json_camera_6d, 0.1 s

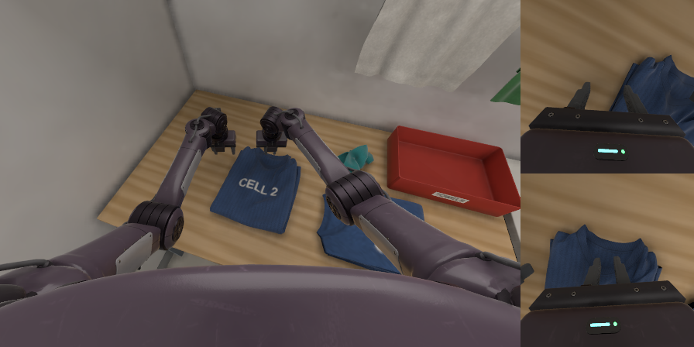R 41 -91 843, 0 37 93, 100 0 0, 24. L -146 -92 843, 0 37 93, 100 0 0, 62. Base. Head 0 58. Camera 741, 0 -52 -85
{"right": {"position": [0.041, -0.091, 0.843], "rotation": [0.001, -0.929, 0.369, 1.000, 0.001, -0.002], "gripper": 0.024}, "left": {"position": [-0.146, -0.092, 0.843], "rotation": [0.002, -0.929, 0.369, 1.000, 0.002, -0.001], "gripper": 0.062}, "base": [0.000, 0.000, 0.000], "head": [0.002, 1.013]}

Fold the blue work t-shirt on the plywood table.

{"right": {"position": [0.042, -0.091, 0.842], "rotation": [0.010, -0.929, 0.370, 1.000, 0.008, -0.007], "gripper": 0.064}, "left": {"position": [-0.147, -0.092, 0.842], "rotation": [0.011, -0.929, 0.370, 1.000, 0.009, -0.006], "gripper": 0.102}, "base": [0.000, 0.000, 0.000], "head": [0.002, 1.013]}
